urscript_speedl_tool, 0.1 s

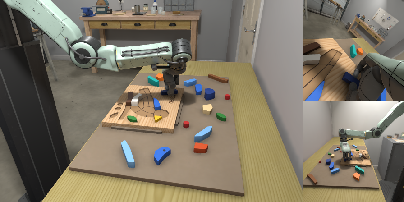R 61 468 955, -1 100 3, -12 -4 99, 6, tips 22 37 128, 24 72 131, 8 52 81, -13 49 72. Base. Camera 509, -2 47 88, 100 4 0

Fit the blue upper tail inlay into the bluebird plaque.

speedl(in_tool([0.000, 0.002, -0.054, 0.00, 0.00, 0.00]), a=5)
rq_move(255)
set_thumb([0.000, 0.000, 0.000])
set_index([0.000, 0.000, 0.000])
set_middle([0.000, 0.000, -0.025])
set_ring([0.000, 0.002, -0.017])
set_base([0.000, 0.000, 0.00])
